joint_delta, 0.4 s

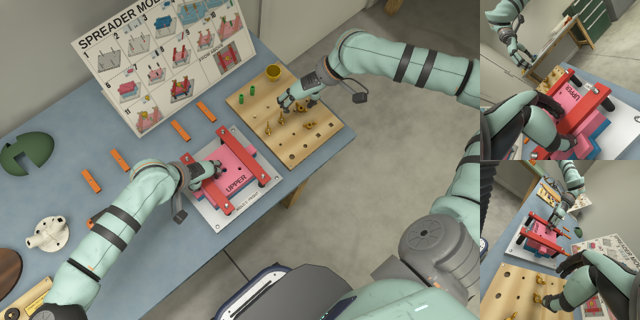R joints 35 88 -38 105 130 -62 -27, 435 -346 143, 0 -1 -100, 51 86 -1, 42, tips 13 12 105, 18 67 105, 3 67 106. L joints 76 28 -77 83 109 -53 -15, 450 -75 73, -1 -3 -100, 1 100 -3, 39, tips 13 -13 104, 18 -65 105, 4 -65 105. Torso joints 299. Base. Camera 191 33 959, 27 -22 -94, -64 -77 0

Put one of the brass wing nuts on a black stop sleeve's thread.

R499500500499501500498501t500499500i500500500m500500500 L540463509468520478527499t500500500i500500500m500500500 B500500500
